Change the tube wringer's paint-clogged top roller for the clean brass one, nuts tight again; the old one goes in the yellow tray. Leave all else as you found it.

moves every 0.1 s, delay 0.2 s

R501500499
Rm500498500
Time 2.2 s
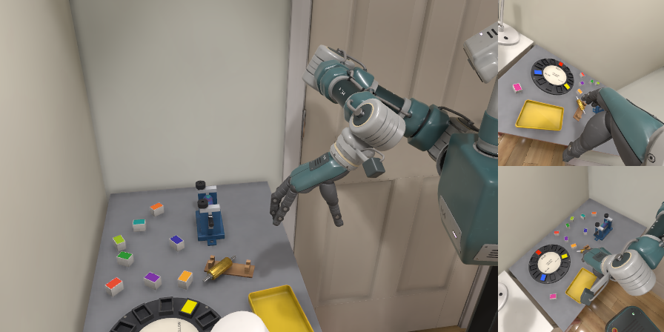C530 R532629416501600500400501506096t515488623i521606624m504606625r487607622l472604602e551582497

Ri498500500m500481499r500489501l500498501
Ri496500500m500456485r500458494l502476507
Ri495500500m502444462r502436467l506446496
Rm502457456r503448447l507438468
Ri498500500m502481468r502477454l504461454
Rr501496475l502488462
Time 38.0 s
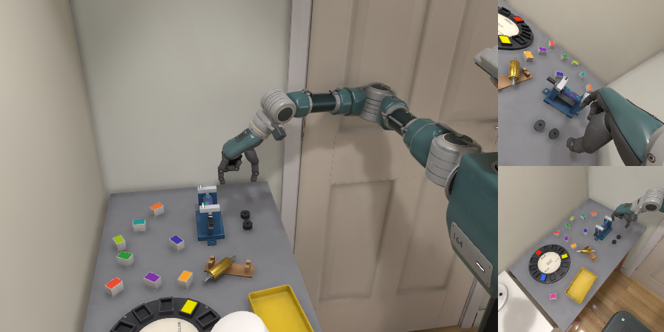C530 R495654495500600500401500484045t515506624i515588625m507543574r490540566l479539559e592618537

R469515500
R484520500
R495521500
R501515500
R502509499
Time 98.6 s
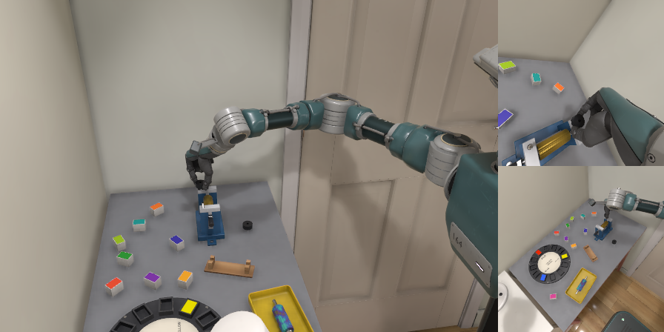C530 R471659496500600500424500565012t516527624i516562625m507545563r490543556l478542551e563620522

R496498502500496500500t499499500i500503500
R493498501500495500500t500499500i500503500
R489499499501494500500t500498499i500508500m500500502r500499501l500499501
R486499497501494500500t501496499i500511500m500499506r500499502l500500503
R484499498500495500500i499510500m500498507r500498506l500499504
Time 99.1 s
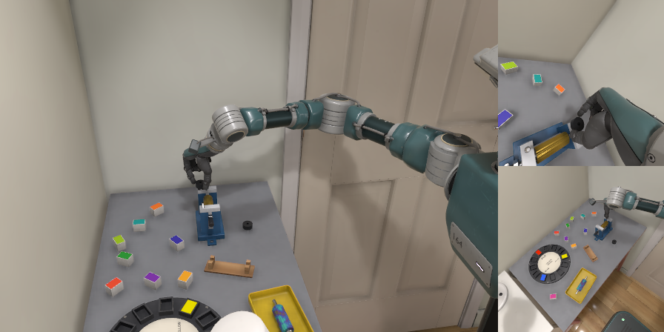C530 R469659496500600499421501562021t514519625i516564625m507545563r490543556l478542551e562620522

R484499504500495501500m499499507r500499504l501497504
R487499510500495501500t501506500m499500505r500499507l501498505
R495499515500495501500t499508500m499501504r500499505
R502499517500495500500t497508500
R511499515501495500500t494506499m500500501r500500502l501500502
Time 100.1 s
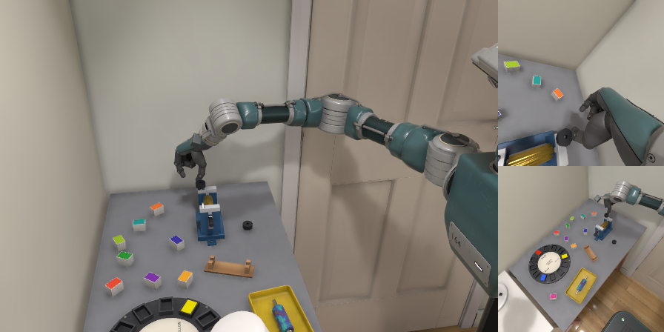C530 R466659503500600500412501547021t514524623i515576625m506543574r490540566l479539560e565620524

R498500483500494500500t504499500
R493500485500495500500t506501500
R488499489500495500500t507502500
R484499494500495501500t507505500
R484499502500495501500t505508500
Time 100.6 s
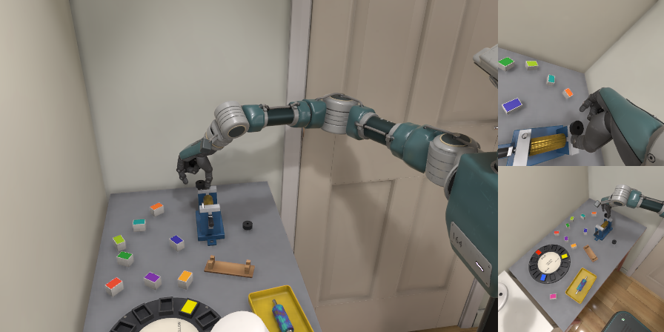C530 R467659496501600500407500537033t510512624i515576625m506543574r490540566l479539560e565621524

R488499510500495500500t502508500
R495499515500495500500t500508500
R502499517500495501500t497506500e508496507
R511500515500495501500t494502500e512497510
R517500509500495500500t493498500
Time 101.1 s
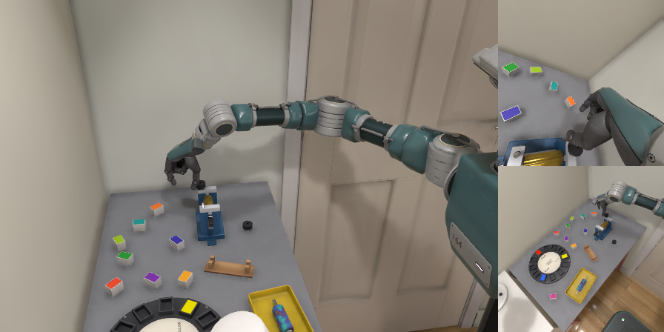C530 R460659495501600500404501529028t521517624i515576625m506543574r490540566l479539560e561621521

R520501500500494500500t493493501
R518500492501494500500t495489501
R513500485501495500500t498488501
R507500482500495500500t500490500
R500500481500495500500t503492500
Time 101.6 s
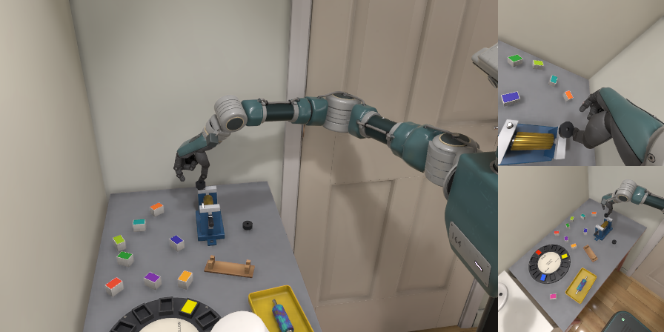C530 R466659501500600500402500520020t514524624i515576625m506543574r490540566l479539560e568620526

R494499483500494500500t505495500
R488499488500495500500t506499501
R486499494500495500500t506503501
R485499502500495500500t504506501
R487499509500495500500t502509500
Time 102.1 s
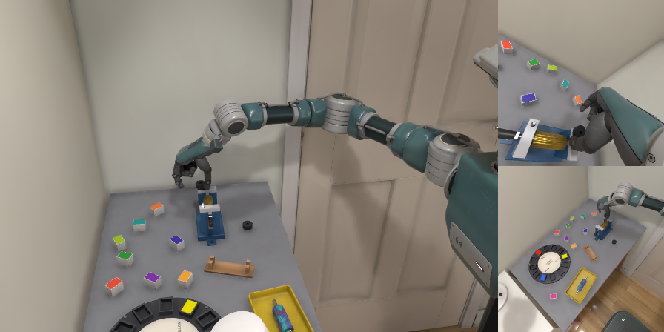C530 R465659492500600500400500510037t513508624i515576625m506543574r490540566l479539560e565621524

R493500516500495500500t499511500
R501500519500495500500t495509499
R511500519500495500500t491506499
R518500514500495500500t491500499
R522500503501495500500t492495500
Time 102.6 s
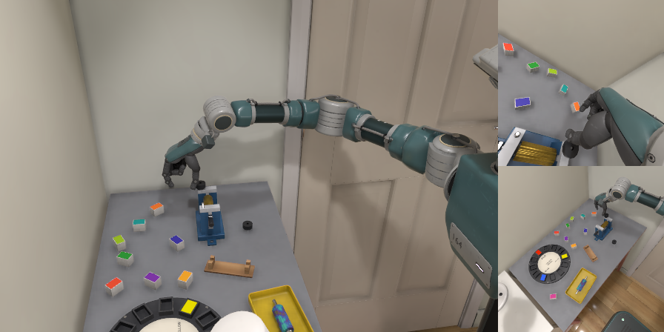C530 R459659496500600500400500501025t522520624i515576625m506543574r490540566l479539560e563621522

R520500492501494501500t496492501
R513499484500494501500t500496501
R507500482500495500500t503497501
R503500487t504498501
Rt507500500
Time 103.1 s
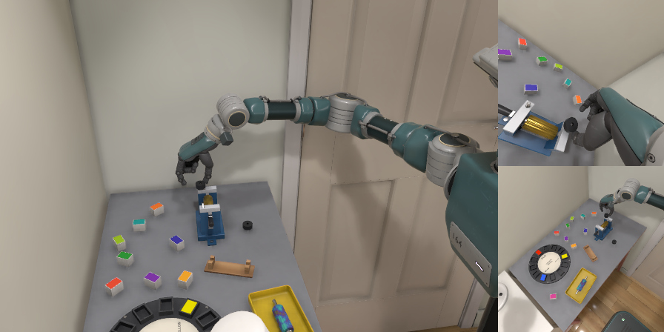C530 R467659498500600500400500492025t511519624i515576625m506543574r490540566l479539560e570622527

Rt508501500
Rt509502500
Rt510503500
R501499496499500500500t510503500
R499499491499498500500t509504500
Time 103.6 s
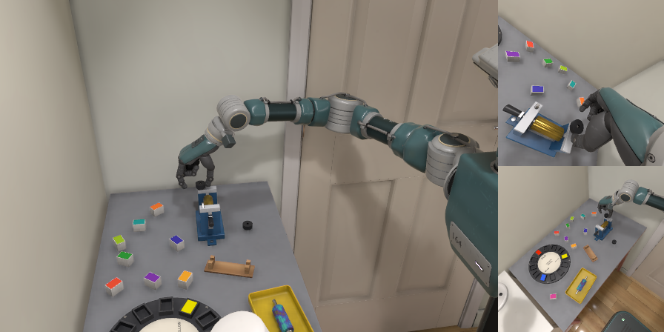C530 R468660494500600501401500489030t510515624i515576625m506543574r490540566l479539560e569622527

R496499485500496500500
R489499485501496500500t502504500e487499491
R484499492500496500500t496500500e484496489
R484498502500495500500t494499500e487500490
R487499510500495500500e492502493
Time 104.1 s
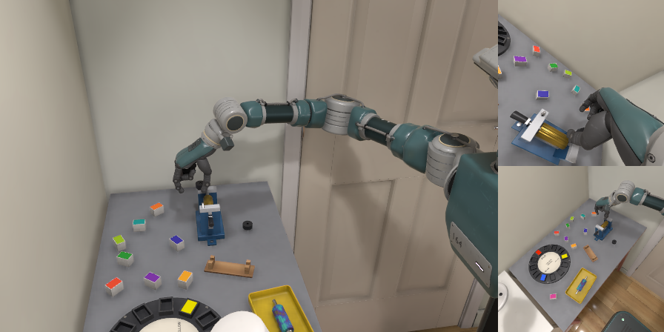C530 R466660489500600500401500484026t521518624i515576625m506543574r490540566l479539560e566622525

R494500515500495500500
R500499519500495501500t496498500
R509500519500495501500
R516501517501495500500t493493501
R521501505501494500500t496491501
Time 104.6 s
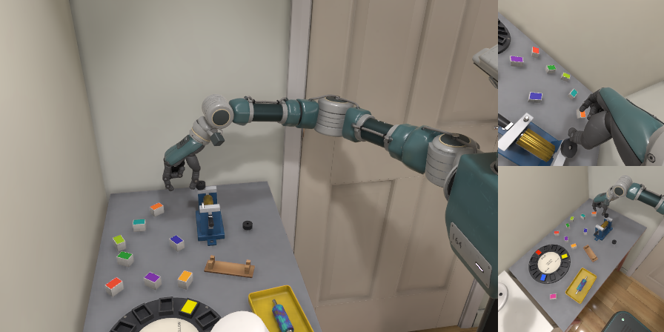C530 R460659492500600500403500476023t520521624i515576625m506543574r490540566l479539560e562621522

R521499493500494500500t499493501
R519498490500495500500t501500500
R518498493500495500500
R513499497t502502500
R507499499
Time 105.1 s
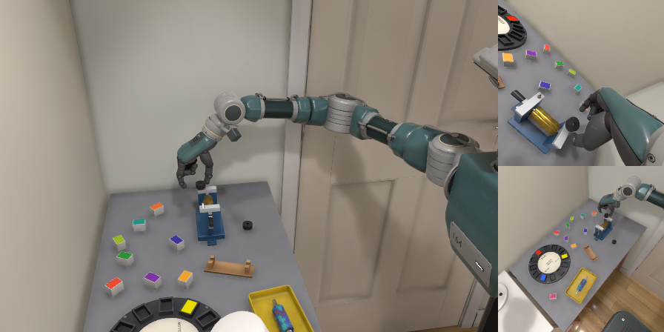C530 R468659496500600500406500466029t513515625i515576625m506543574r490540566l479539560e570622527

hold
hold
Rt500505500i500496500
Rt500511500i500490500
Rt500512500i500489500
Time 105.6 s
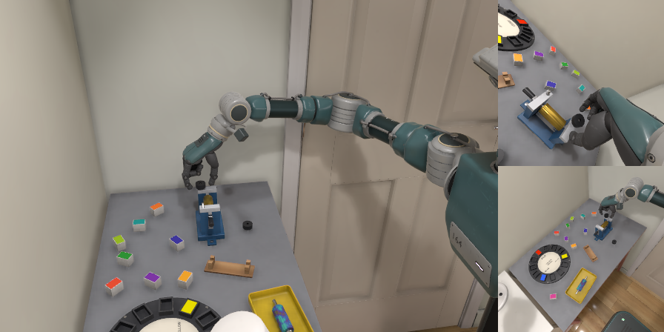C530 R472659495500600500407500464028t515517625i515576625m506543574r490540566l479539560e572622528

Rt500512500i500488500
Rt500503500i500495500
Rt501508497i501493498m500500499r500500499l500500499
Rt502518494i503483494m500500497r500500497l500500497
Rt503526490i504476490
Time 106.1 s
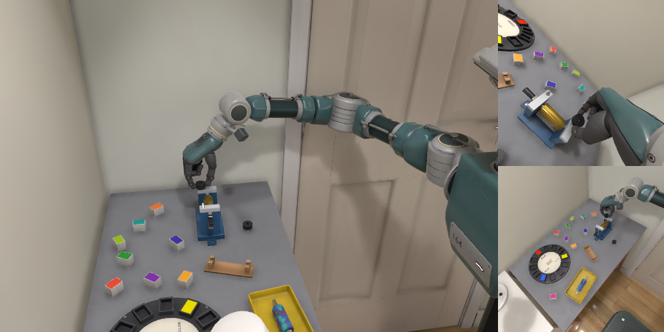C530 R472659495500600500407500464012t515528625i515566626m506543574r490540566l479539560e572622528

R501499499500505500500m500500497r500500497
R501498499500517500500t503527490i504476490m500500497r500500497l501501497
R501498499500528500500m500500497
R501498500500533501500m500500497r500500497
R501498500500531501500t505527490m500500497r500501497l500500498
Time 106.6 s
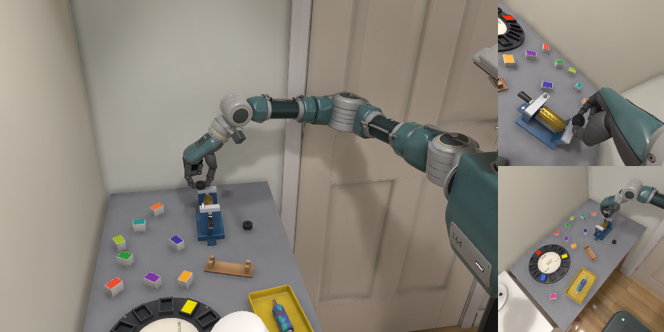C530 R472659495500600500402500478009t514529624i515564625m506544569r490540562l479540556e572622529

R501498500500523500500
R501498500500516500500t507527490i504476491m500500497r500501497l500500498e494495497
R501498500500512500500
R501498500501511500500
R501498500501512500500t508527490m500501498r500501499l500501499
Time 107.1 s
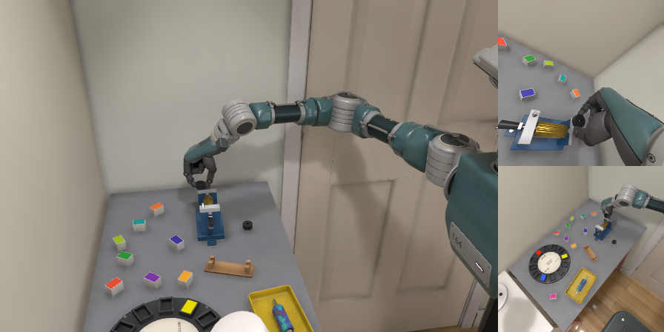C530 R471659495500600499402500520010t511529624i515564625m506544565r490541558l479540553e571621528

R502498500500512500500
R502498500500512500500
R502498500500512500500t509528490r499501499l500501499
R502499499500498500500
hold
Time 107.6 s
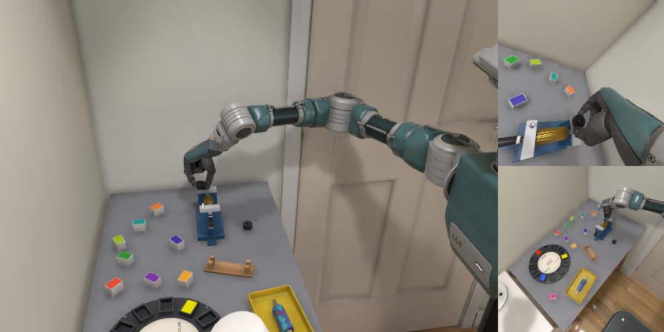C530 R471659495500600500408500539010t511529624i515564625m506545563r490542557l478541551e568620526

Rt510528490
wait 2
R501498500t507521493i503482494
Rt503507498i501494498
R502497499t500499500i500501500
Rt500499500i500501500
Rt500498500i500501500
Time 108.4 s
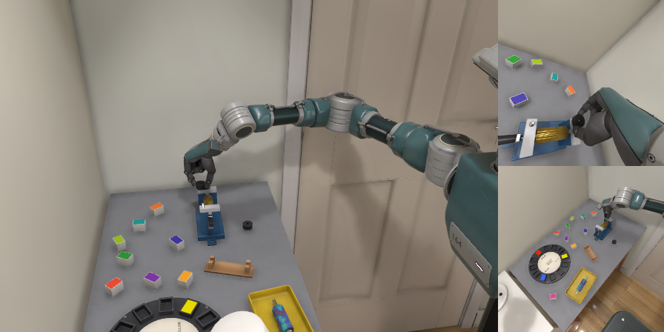C530 R471659495500600500406500535010t513529624i515564625m506545563r489543556l478542551e568620526

R501496499t500498500i499502500
R502488499t501494500i500505500m500500502r500499501l500499501
R506481497500499500500t502491500i500511500m500499506r501497503
R523484490500493500500i500508500r500498506l501498505
R542491483500487500500i500504500m500500506r500499504l501499504
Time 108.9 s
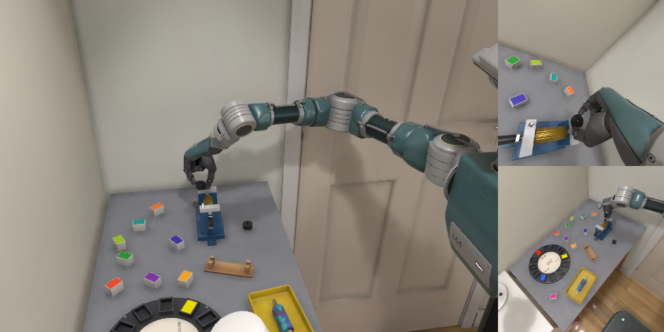C530 R472658495500600500407500536015t512526624i515568625m506545563r489543556l478542551e568620526

R554497479500483500500t501499500m500500506r500500503l501499506
R555501478500482500500m500500505r500500502
R550513479500482500500r500500502l501499504
R542526482500482499500r500500502l500500502
R527538488499483499500m500500501r500500502
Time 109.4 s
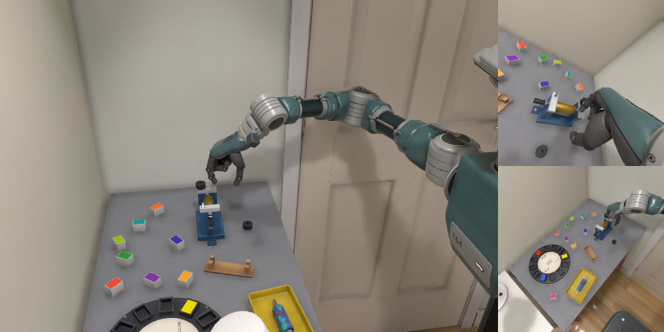C530 R489653488499600500402499518027t514518624i515576625m506544572r490540562l478540557e582619534

R512543494499486499500r500500502
R504539498500489500500r500500502
R501530499500493500500
R501518499500496500500
R501509499
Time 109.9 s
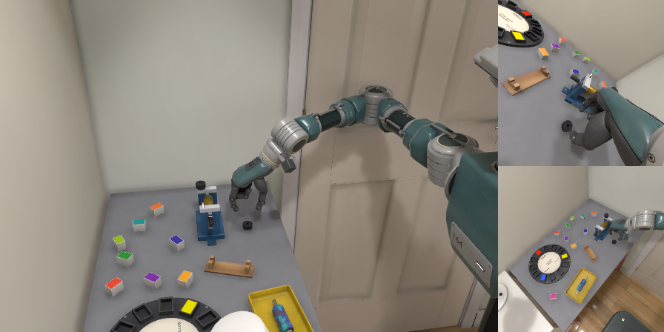C530 R503671482500600500401500488027t515518624i515576625m506543574r490540565l478539559e593620537

hold
R501501499
hold
hold
hold
R501507500
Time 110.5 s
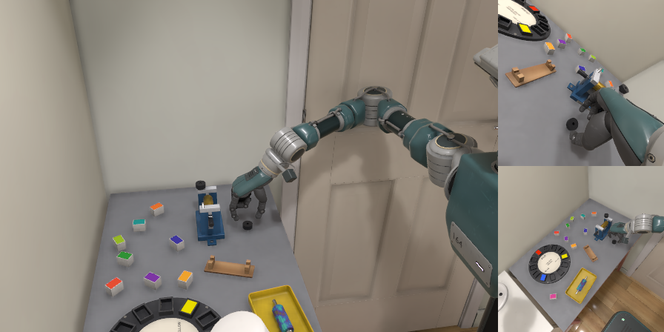C530 R503676482500600500401500484027t515518624i515576625m506543574r490540566l478539559e593620537

R502516501
R502519501
R501516501
R501509499
hold
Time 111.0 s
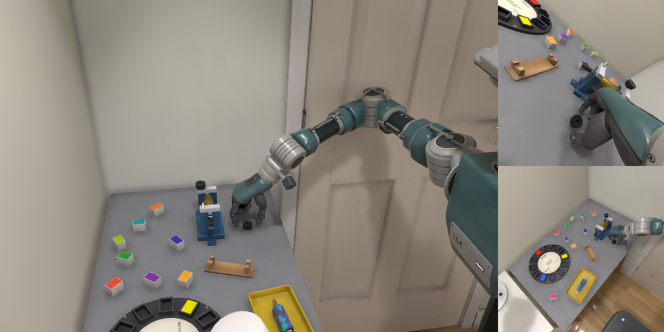C530 R503683483500600500401500484027t515518624i515576625m506543574r490540566l478539559e593621537

R501500499
hold
Rt500503500i500497500
Rt500508500i500492500
Rt500512500i500488500
Rt500511500i500488500
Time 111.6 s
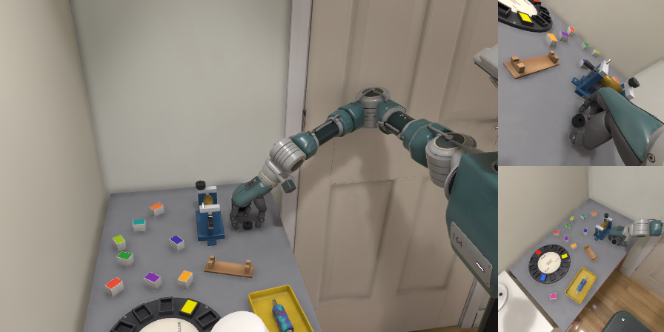C530 R503684483500600500401500484025t515519624i515575625m506543574r490540566l478539559e593621537

Rt500511500i500489500
Rt501503499i501495499
Rt501507498i502491497m500500497r500501498l501500498
Rt501511496i502487495r500500497
R502498499t501512496m500500497l501500497
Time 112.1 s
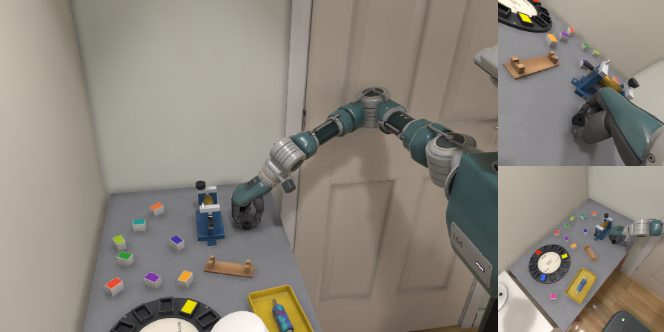C530 R503684483500600500401500484011t515528625i515565626m506543574r490540566l478539559e593621537

R502490499t501514496i502487496m500500497r500500497
R501478499m500500497r500500497l501500498
R500463499m500500497l500500498
R500452498m500500497r500500497l500500498
R498445497
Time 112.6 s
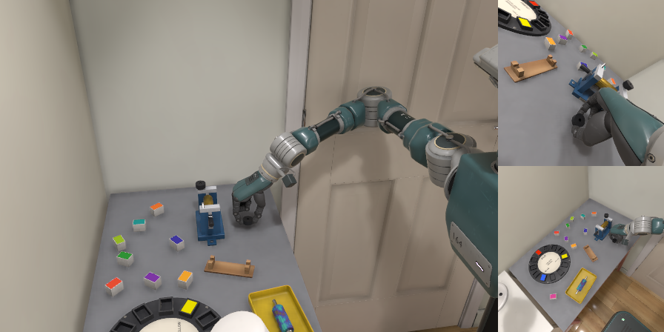C530 R503679483500600500401500484010t515529624i516564625m507544569r490540561l479539556e593621537

R492445496m500500497r500501497l500501498
R478455492
R464468487m500500497r500501498l500501498
R454483483
R452494482
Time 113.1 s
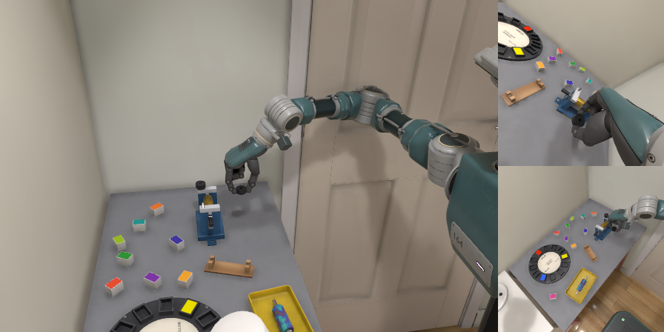C530 R497653481500600500401500484010t515529624i516564625m507544565r490541558l479540553e588619536

R459503484m500501499r499501499l500501499
R469506488e476492486
R483507494
R495504498r500502499
R501504499
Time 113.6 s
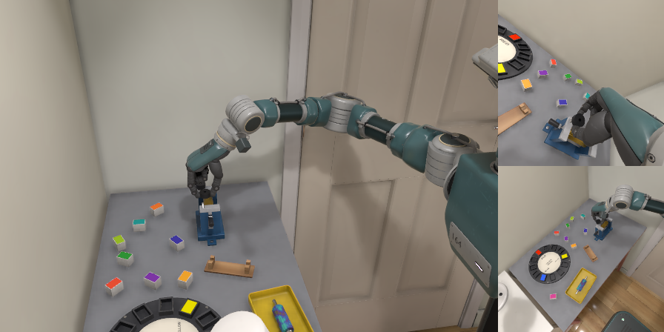C530 R477653474501600500401501484011t515529624i516564625m507545563r490542557l478541551e567620525

R501502499
hold
hold
hold
hold
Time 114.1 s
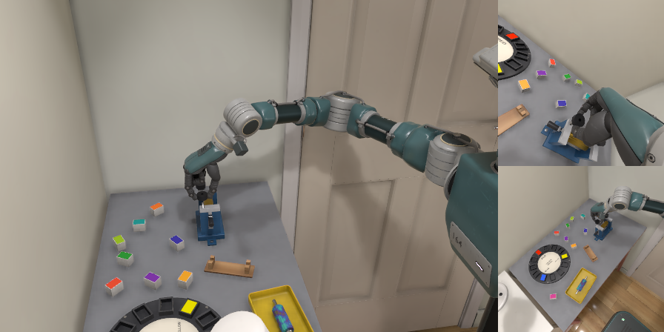C530 R475654474500600500401500484011t515529624i516564625m507545563r490543556l478542551e566619525

hold
R502500499
R502502499
R501504499
R501505500
R501505499
R501505499
R501504499
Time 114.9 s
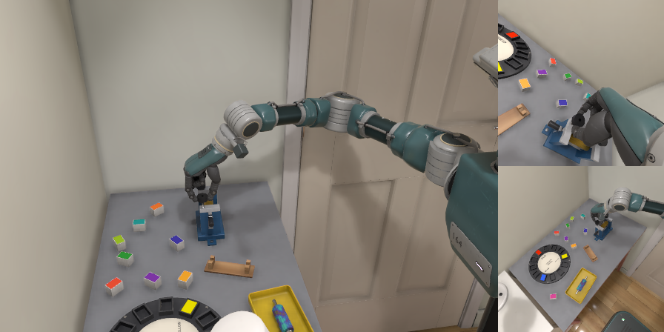C530 R475656474500600500401500484011t515529624i516564625m507545563r490543556l478542551e567620525

R501504499
R502505499
R502505499t502514496
R501504499
R501504499
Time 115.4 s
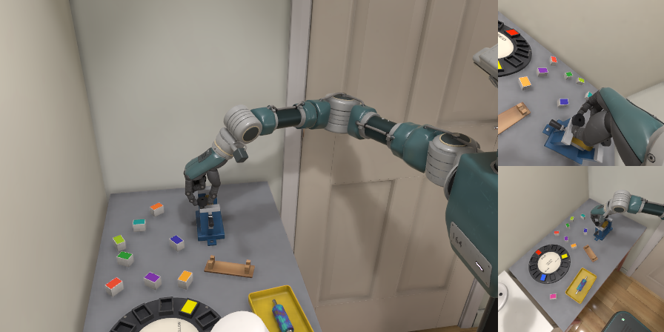C530 R475658474500600500401500484011t515529624i516564625m507545563r490543556l478542551e567621525

R501505499
R501499499
hold
hold
hold
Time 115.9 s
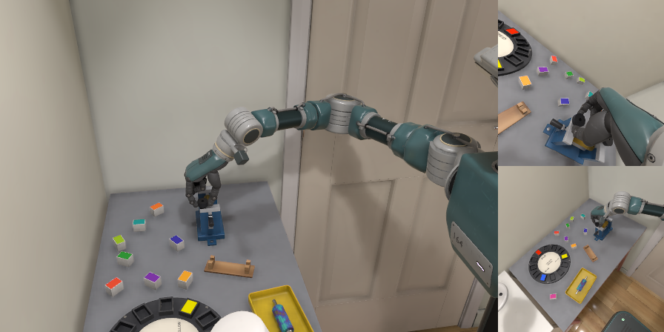C530 R475659474500600500401500484010t515529624i516564625m507545563r490543556l478542551e567621525

hold
hold
R501500499500516500500
R501500499500532500500
R501500499500540500500
R501500500500541500500
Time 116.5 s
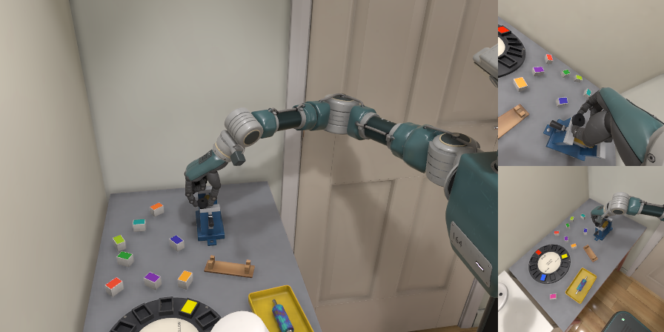C530 R475659474500600500400500499010t515529624i516564625m507545563r490543556l478542551e566621525

R501500500500541500500
R501500499501539500500e478499480
R501500499501525500500
R501500499501510500500
R502500500t504514497i501488497
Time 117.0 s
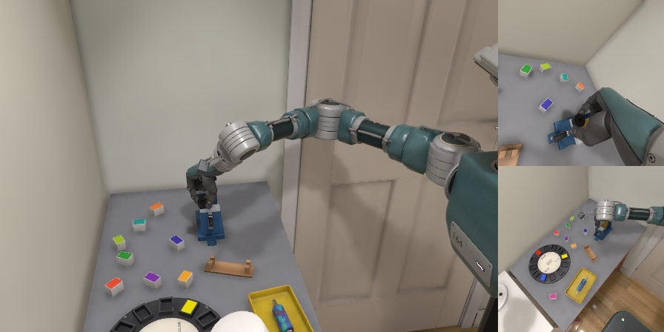C530 R475659474500600499422500563010t515529624i516564625m507545563r490543556l478542551e556621517

hold
R501500500t502510498i500491498
R500500500t500503499i501497499
R499500501t499499500i501500500
R497499502500498500500t499499500i501501500
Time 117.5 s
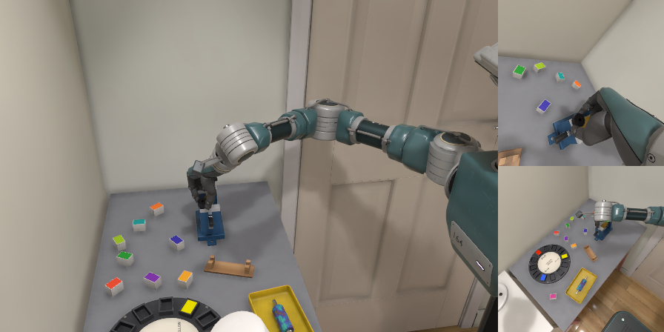C530 R475659474500600500424500565011t516529624i515564626m507545563r490543556l478542551e555621515

R495497503500496500500t499499500i500503500
R492497501500495501500t499500499i500504500
R489499499500495501500t500499499i500507500m500500502r500499501l500499501
R486499498500495501500t500497499i499509500m500499506r500499502l500500503
R484499499500495500500i499508500r500498506l500499504
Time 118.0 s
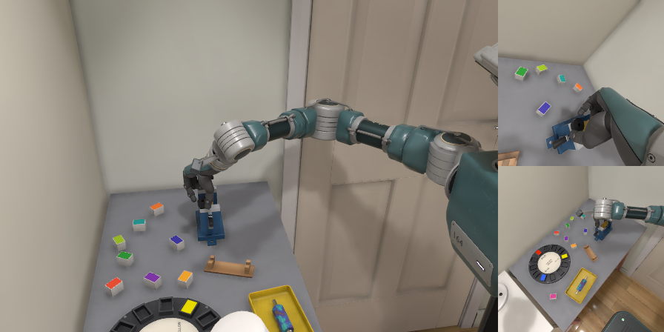C530 R473659474500600500421500561023t514518625i516567625m507545563r490543556l478542551e555621515

R484499504500495500500t501503499m500500506r500499504l501497504
R487499510500495501500t501506499m500500506r500498506l501498505
R495499516501495501500t499508499r500499505
R502499518501494501500t497508499
R511499514500494500500t493506500l500500502
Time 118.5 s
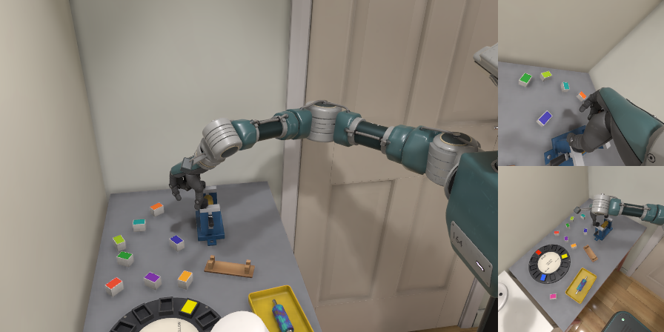C530 R465659476500600499416500554031t519514624i515576625m507544572r490540563l478539557e553621513

R517499508500494500500t491500500r500500501
R519500499500494500500t492495501
R516500491500494500500t495493501
R510499485500495500500t499494501e503497503
R505499483500495500500t502495501
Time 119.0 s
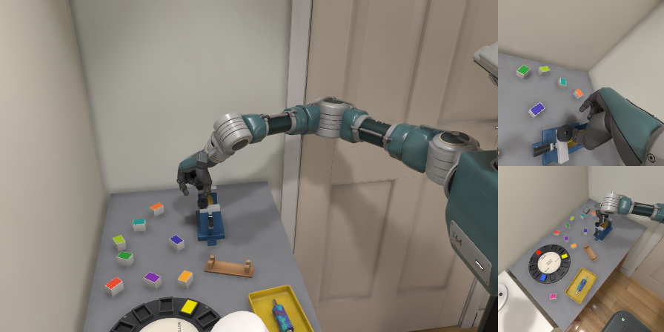C530 R471659481500600500411500545023t513522624i515576625m507544574r490540566l478539560e559621519

R499499482500495500500t504495501
R493499483500494500500t506497501
R487499488500495500500t507500500
R484499495500495501500t507503500
R484499503500495501500t505505500
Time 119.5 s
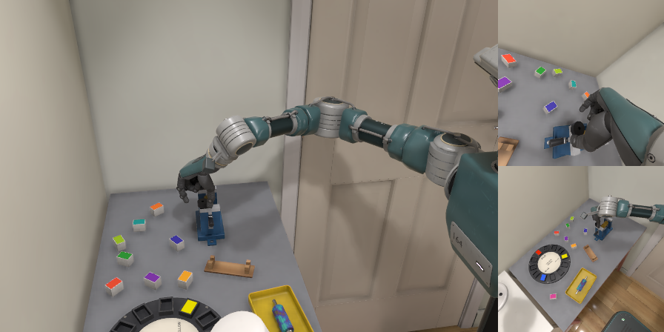C530 R471659473501600500407501536033t512512625i515576625m507544574r490540566l478539560e558621518

R488499509500495501500t502507500
R495499514500495500500t500508500
R502500517500495500500t497507499
R510500515500495500500t493503499
R517501509500495500500t491499500
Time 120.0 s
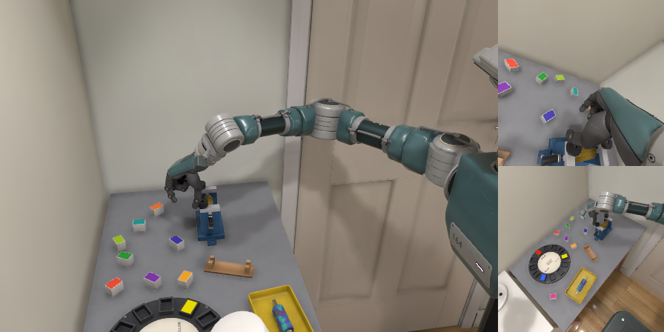C530 R464659474500600500404500529028t523517625i515576625m507544574r490540566l478539560e556621516

R520501500500494500500t491494501
R519501492501494500500t494490501
R513500485501494500500t498490501
R506500482500495500500t500491501
R499500482500495500500t503493501
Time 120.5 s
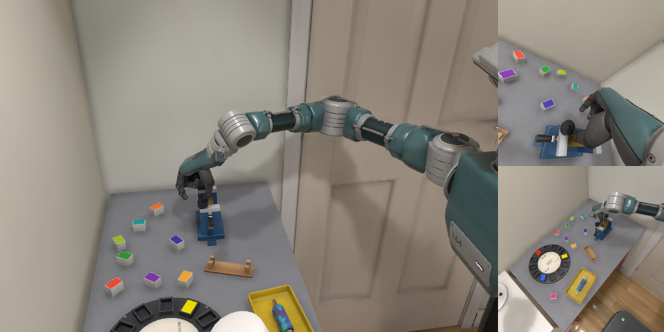C530 R471659478500600500402500519023t511521624i515576625m507544574r490540566l478539560e562621522

R494499483500495500500t505497500
R489499488500495500500t506500500
R485499494500495500500t506504500
R485499503500495500500t505506500e494497495
R487499509500495501500t502509500
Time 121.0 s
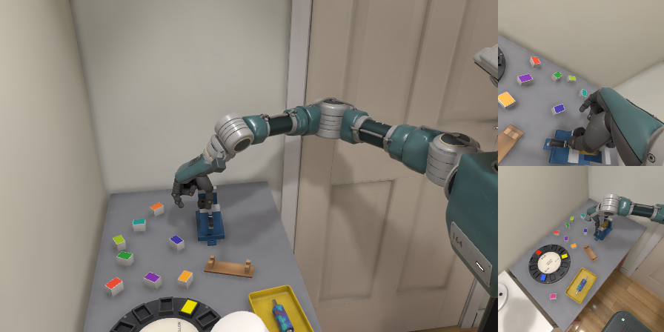C530 R469659471500600500401500510035t512510624i515576625m507544574r490540566l478539560e559622519

R493499516500495501500t499509500
R501500520500495500500t495508500
R510501519500495500500t493503500
R518501513500494500500t491498500
R521500502500494500500t493494500
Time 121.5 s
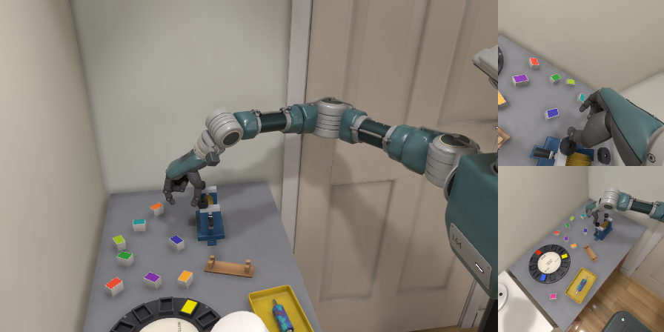C530 R464659475500600500400500500021t520524624i515576625m507544574r490540566l478539560e559621519

R520500491500495500500t497492500
R513499484501495500500t500496500
R507500482501495500500t503496501
R503499488500497500500t504498501
R502499493t507499501
